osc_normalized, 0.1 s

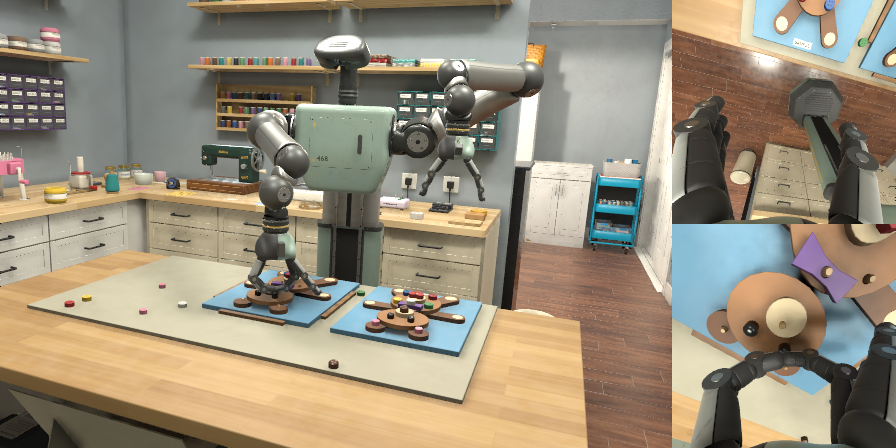R 678 -28 911, 0 1 -100, -54 84 0, 0, tips 0 -8 127, 23 98 133, 0 5 129, -23 96 135. L 372 351 1133, 0 0 -100, 0 -100 0, 126, tips 0 76 145, 23 -74 147, 0 -74 147, -23 -74 147. Base. Camera 1864 349 1324, -96 -20 -19, -21 98 4

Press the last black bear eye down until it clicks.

[-0.003, -0.011, 0.048, 0.000, 0.000, 0.000, 0.99, 0.000, -0.048, 0.014, 0.000, 0.017, -0.013, 0.000, 0.060, 0.023, 0.000, 0.015, -0.013, 0.000, 0.000, 0.000, 0.000, 0.000, 0.000, -1.00, 0.000, 0.000, 0.000, 0.000, 0.000, 0.000, 0.000, 0.000, 0.000, 0.000, 0.000, 0.000, 0.000, 0.000, 0.000]
